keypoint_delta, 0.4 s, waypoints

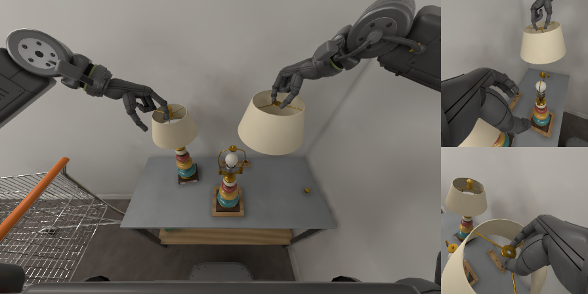R 156 213 357, -24 97 -11, -39 1 92, 12, tips 13 22 104, 13 55 105, 5 38 53, -8 36 47, -18 35 43. L -165 232 297, 36 88 -32, -67 0 -75, 47, tips 12 -9 105, 20 -69 105, 5 -69 105, -8 -34 55, -18 -32 50. Base. Head 0 48. Camera 807, 0 74 67, 100 0 0

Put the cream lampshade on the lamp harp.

R405495475509499499508498470t501509498i501491498m500500500r500500500l500500500 L500500500497500497503500503t500500500i500501500m500500500r500500500l501500500 B500500500
